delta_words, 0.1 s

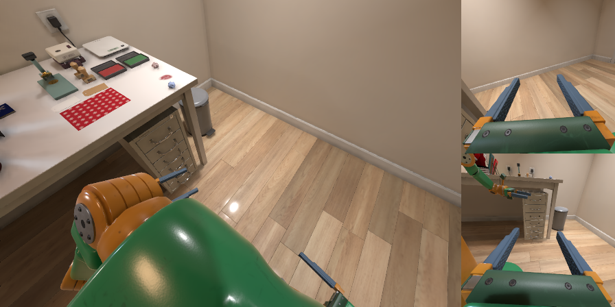R 177 553 -13, -66 14 74, 75 4 66, 80. L -150 533 248, 83 11 55, 55 6 -83, 80. Camera 1168, 0 82 57, 100 0 0

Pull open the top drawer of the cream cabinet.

R down 22 tipaway 0 L down 22 tipaway 0
